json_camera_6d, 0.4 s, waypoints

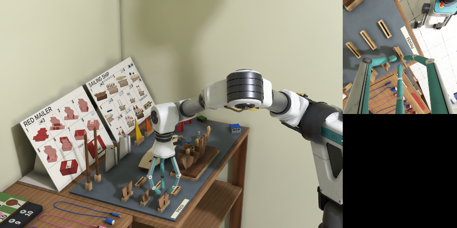R -29 270 1916, -1 91 41, 10 41 -91, 24, tips 0 -18 199, 16 10 200, -16 9 200. Base. Camera 1118, 1 -91 -41
{"arm": {"position": [-0.029, 0.270, 1.916], "rotation": [0.995, -0.028, 0.093, 0.096, 0.406, -0.909], "gripper": 0.024, "thumb": [0.000, -0.018, 0.199], "index": [0.016, 0.010, 0.200], "middle": [-0.016, 0.009, 0.200]}, "base": [0.000, 0.000, 0.000]}

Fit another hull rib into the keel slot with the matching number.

{"arm": {"position": [-0.029, 0.288, 1.924], "rotation": [0.995, -0.027, 0.093, 0.096, 0.406, -0.909], "gripper": 0.008, "thumb": [0.000, -0.012, 0.200], "index": [0.010, 0.006, 0.199], "middle": [-0.010, 0.006, 0.199]}, "base": [0.000, 0.000, 0.000]}
